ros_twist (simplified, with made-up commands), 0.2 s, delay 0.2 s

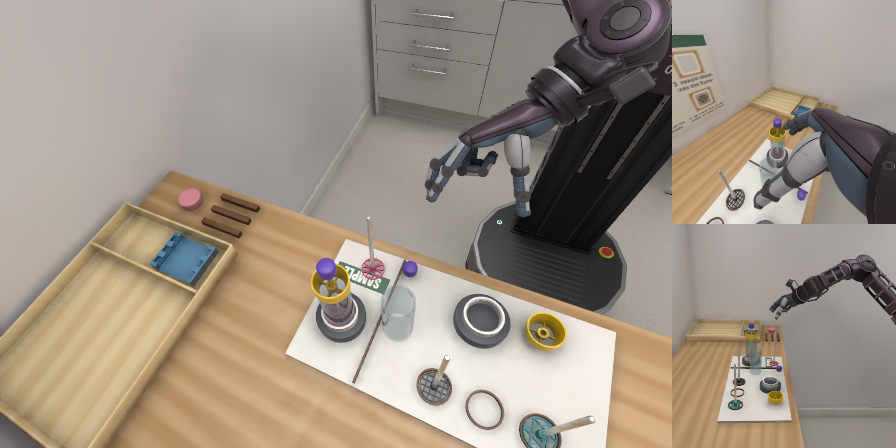R 608 -276 323, 61 7 -79, 14 -99 2, 81, tips 13 -11 103, 20 89 104, 5 90 105, -8 34 56, -18 32 51. Base. Camera 896 -268 677, -46 -34 -82, -43 89 -12

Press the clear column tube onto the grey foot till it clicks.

twist: {linear: {x: -0.004, y: -0.043, z: -0.069}, angular: {x: 0.00, y: 0.26, z: 0.17}}
gripper: {position: 0.081}
thumb: {thumb_x: 0.000, thumb_y: 0.000, thumb_z: 0.000}
index: {index_x: 0.000, index_y: 0.000, index_z: 0.000}
middle: {middle_x: 0.000, middle_y: 0.000, middle_z: 0.000}
ring: {ring_x: 0.000, ring_y: 0.000, ring_z: 0.000}
little: {little_x: 0.000, little_y: 0.000, little_z: 0.000}
cmd_vel: {linear: {x: 0.000, y: 0.000}, angular: {z: 0.00}}
